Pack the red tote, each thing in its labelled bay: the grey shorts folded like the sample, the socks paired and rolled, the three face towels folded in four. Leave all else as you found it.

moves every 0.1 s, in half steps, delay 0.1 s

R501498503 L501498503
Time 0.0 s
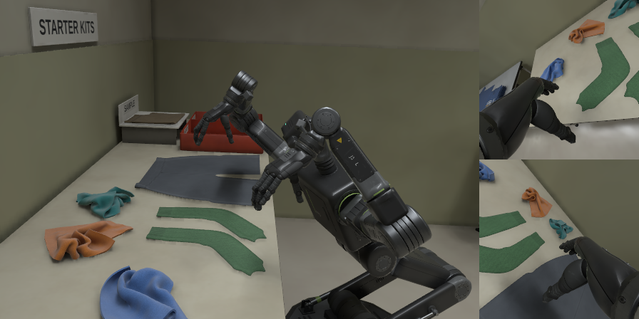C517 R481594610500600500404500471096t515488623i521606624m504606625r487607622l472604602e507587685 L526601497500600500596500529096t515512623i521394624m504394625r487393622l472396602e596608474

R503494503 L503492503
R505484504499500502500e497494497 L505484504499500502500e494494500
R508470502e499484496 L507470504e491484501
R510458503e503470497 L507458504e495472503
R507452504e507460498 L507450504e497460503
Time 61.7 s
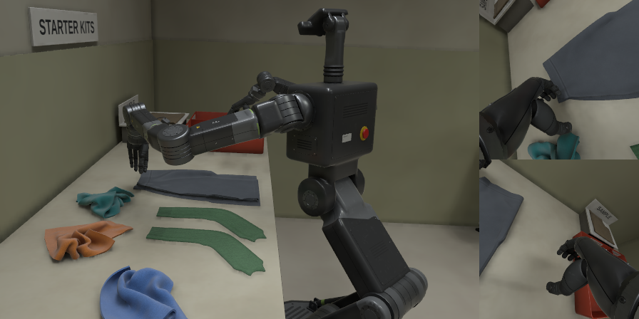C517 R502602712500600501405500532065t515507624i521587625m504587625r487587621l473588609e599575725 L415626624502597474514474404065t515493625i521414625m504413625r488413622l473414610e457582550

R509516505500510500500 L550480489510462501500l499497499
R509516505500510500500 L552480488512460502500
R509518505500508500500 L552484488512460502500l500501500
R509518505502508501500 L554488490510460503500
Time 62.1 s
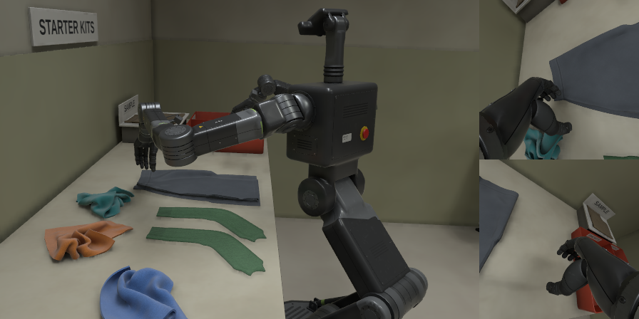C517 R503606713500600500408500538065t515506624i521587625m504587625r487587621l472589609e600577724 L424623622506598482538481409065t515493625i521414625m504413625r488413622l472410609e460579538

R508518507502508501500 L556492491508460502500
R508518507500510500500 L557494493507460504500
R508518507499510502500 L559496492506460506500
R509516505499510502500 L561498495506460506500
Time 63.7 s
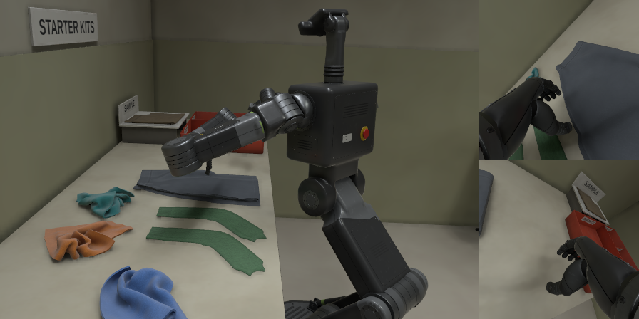C517 R507619717498600502418497557065t515506624i521587625m504587625r487587621l472589609e604584723 L465624618498600500598502479065t515493625i521414625m504413625r488413622l472411609e462587539

R502502501500502500500 L515500499499492502500
R502500501
L503498499500500500500
hold
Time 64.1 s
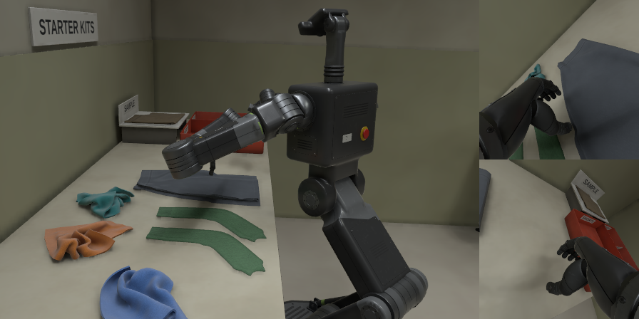C517 R507620718498600501418498558065t515506624i521587625m504587625r487587621l472589609e604585723 L467624618497600500599503484065t515493625i521414625m504413625r488413622l472411609e461591543

hold
L502498501
hold
L501498503 B500499501
B500499502
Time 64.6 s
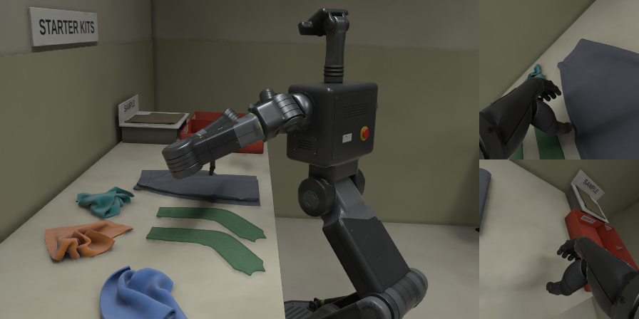C517 R507620718498600501418498558065t515506624i521587625m504587625r487587621l472589609e604585723 L467624618497600500599503484065t515493625i521414625m504413625r488413622l472411609e461590543

L501498504500502500500 B500499504
L500498506 B500498505
L498498506500504500500 B500497506
L499498508 B500497507
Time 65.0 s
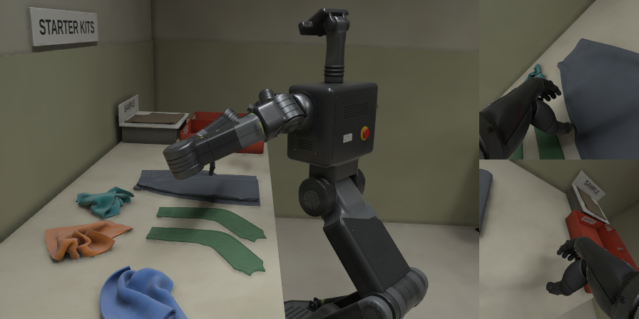C517 R506620717498600501418498557065t515506624i521587625m504587625r487587621l472589609e603585724 L467624618498600500599502484065t515493625i521414625m504413625r488413622l472411609e462591543

L499498510500504500500 B500497508
L499498510500504500500 B499496510
L496498511500504500500 B499495511
L498498512500504500500 B500495512
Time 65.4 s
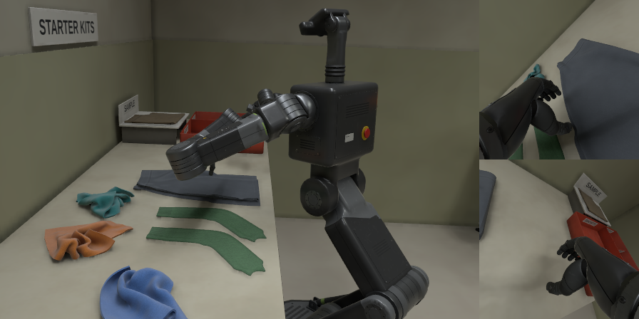C517 R504620716498600501416498555065t515506624i521587625m504587625r487587621l472589609e602585725 L467624618498600500599502484065t515493625i521414625m504413625r488413622l472411609e465591542

L497498516502506501500 B500495513
L495498515502506501500 B500495514
L494498517500508500500 B499494515
L494498517499508502500 B499493516
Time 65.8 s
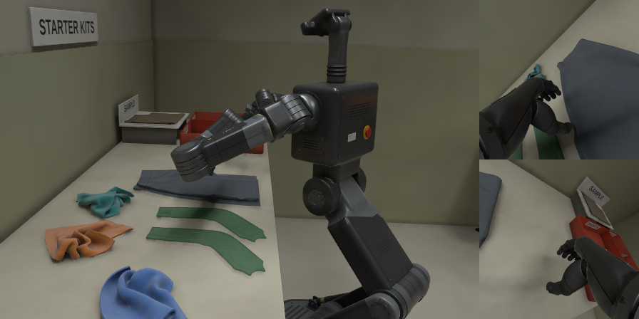C517 R502620715498600501414498551065t515506624i521587625m504587625r487587621l472589609e599585727 L467624618498600501599503484065t515493625i521414625m504413625r488413622l472411609e468591540

L496498520499508502500 B499493518
L496496520500508500500 B500493519
L495496522500508500500 B500492519
L493498521500508500500 B500492520
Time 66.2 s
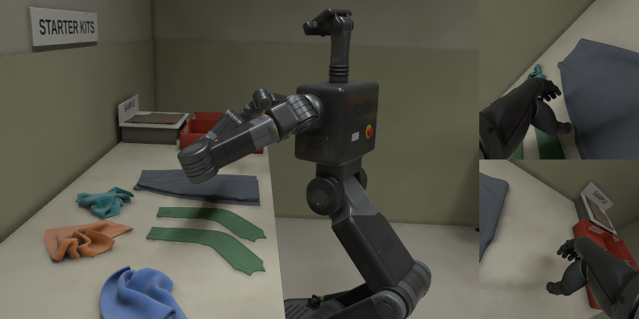C517 R499620713498600501412498547065t515506624i521587625m504587625r487587621l472589609e595585730 L467624618498600500599502484065t515493625i521414625m504413625r488413622l472411609e473592539

L494498523500508500500 B499492520
L493498523500508500500 B499491521
L493498523502510501500e494496513 B499491522
L494498525502510501500e494496513 B499491523
